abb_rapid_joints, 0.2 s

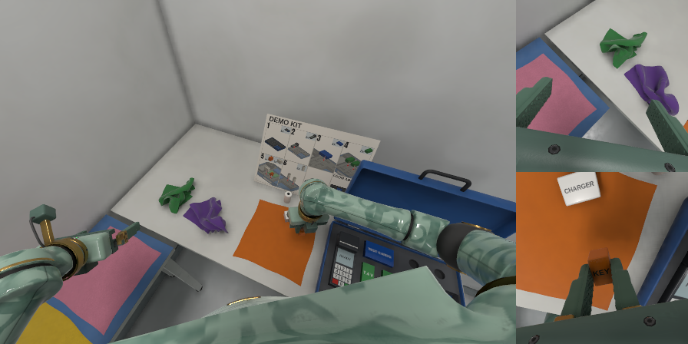R joints 23 40 -57 103 70 -100 88, 332 -213 102, 1 0 -100, -10 -100 0, 21. L joints -19 37 -2 141 40 -88 56, 353 298 278, 67 0 -74, -1 -100 -1, 110. Torso joints 518. Base. Head -12 52. Camera 95 -15 749, 61 -12 -78, -20 -98 0
T_ROB_R: MoveAbsJ [22.9,39.5,-56.6,103.5,69.7,-99.9,87.7], vmax, fine, tool0;
T_ROB_R: g_MoveTo 21.3;
T_ROB_L: MoveAbsJ [-19.2,36.7,-2.2,141.2,40.4,-88.2,55.6], vmax, fine, tool0;
T_ROB_L: g_MoveTo 110.0;
Set_torso [517.6];
Set_base [0.0,0.0,0.0];
Set_head [-11.5,51.6];

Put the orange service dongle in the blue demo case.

T_ROB_R: MoveAbsJ [17.7,45.4,-56.1,110.8,67.8,-98.4,93.0], vmax, fine, tool0;
T_ROB_R: g_MoveTo 17.5;
T_ROB_L: MoveAbsJ [-19.3,36.7,-2.2,141.3,40.4,-88.3,55.7], vmax, fine, tool0;
Set_base [-0.1,0.0,0.0];
